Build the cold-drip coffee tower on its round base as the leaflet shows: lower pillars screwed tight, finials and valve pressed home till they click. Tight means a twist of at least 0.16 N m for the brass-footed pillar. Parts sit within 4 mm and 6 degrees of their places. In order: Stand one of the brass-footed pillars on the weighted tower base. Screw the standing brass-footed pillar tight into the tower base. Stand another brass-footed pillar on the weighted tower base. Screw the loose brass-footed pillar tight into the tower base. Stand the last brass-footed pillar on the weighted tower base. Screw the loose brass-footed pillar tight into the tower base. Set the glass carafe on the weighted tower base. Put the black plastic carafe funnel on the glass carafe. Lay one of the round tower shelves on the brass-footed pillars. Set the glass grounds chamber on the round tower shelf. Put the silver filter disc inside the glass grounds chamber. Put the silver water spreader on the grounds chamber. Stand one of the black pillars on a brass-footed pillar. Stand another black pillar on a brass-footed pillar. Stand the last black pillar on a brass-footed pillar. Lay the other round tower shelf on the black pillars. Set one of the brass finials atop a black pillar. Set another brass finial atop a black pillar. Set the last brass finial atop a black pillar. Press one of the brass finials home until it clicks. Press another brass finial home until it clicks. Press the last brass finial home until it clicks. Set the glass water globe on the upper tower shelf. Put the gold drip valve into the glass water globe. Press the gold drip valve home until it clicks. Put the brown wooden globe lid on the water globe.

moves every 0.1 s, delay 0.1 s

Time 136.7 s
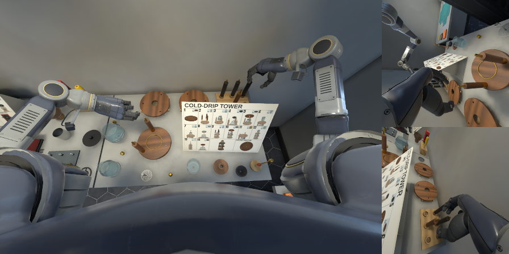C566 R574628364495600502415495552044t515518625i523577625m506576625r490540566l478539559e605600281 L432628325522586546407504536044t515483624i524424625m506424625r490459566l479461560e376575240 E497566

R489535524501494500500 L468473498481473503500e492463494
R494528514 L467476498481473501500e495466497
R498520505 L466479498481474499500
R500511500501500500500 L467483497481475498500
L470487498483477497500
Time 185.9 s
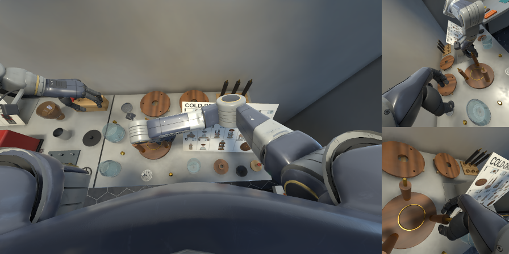C566 R468659304483597481565526571029t514525624i524569625m506569625r490543556l478542551e535599308 L404614322505600502408505462044t515483624i524424625m506424625r490459566l479461560e374555238 E497566

Ri500501500r500498504l501498504
R501499500501499501500r500498507l501498504
R502499499505494503500m500501500l500499504
R502499498510488506500t500499500r500499505e510498505
R503499497516482511500r500500502l500501503
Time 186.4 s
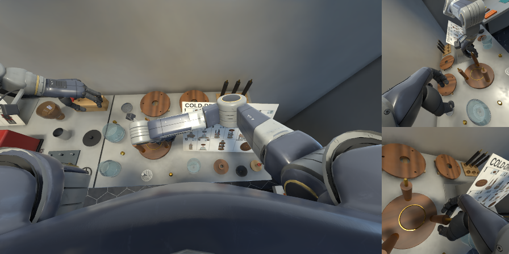C566 R468659304481597485560524577031t515524624i524570625m506570625r490540564l478539557e538598309 L405614322505600502408505462044t515483624i524424625m506424625r490459566l479461560e374555238 E497566

R504499498520476516500r500500502l501500502e530496509
R505499498520473521500r500500501l501500501e540493511
R505499498518472524500e548492509
R505500499514472525500e562502496
R505501499510474524500e570510482
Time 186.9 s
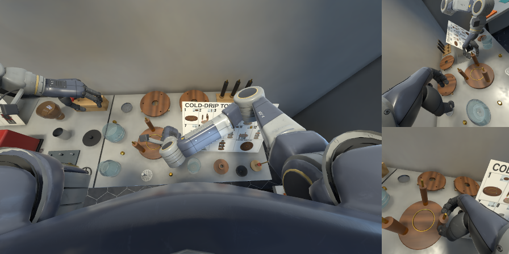C566 R469658304449586501512506599032t515523624i524570625m506570625r490540566l479539559e561596312 L404614322505600502408505462044t515483624i524424625m506424625r490459566l479461560e374555239 E497566

R504500499507480520500e558510479
R503499499504486514500e539507482
R502500500502493507500
hold
hold
